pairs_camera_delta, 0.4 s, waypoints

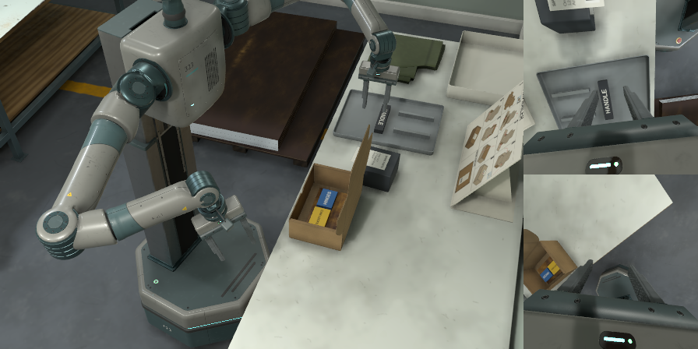R -69 196 1658, 28 62 73, -88 47 -6, 84. L 398 -241 2160, 3 71 70, -94 -22 26, 60. Base. Camera 2290, -4 -71 -71

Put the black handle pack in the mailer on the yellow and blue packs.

R: rotation rx=-0.2 ry=-0.2 rz=-0.1 | L: position x=+45 y=-17 z=+54 rotation rx=+0.2 ry=+0.7 rz=-0.1 | base forward=+0 left=+0 turn_left=+0.0
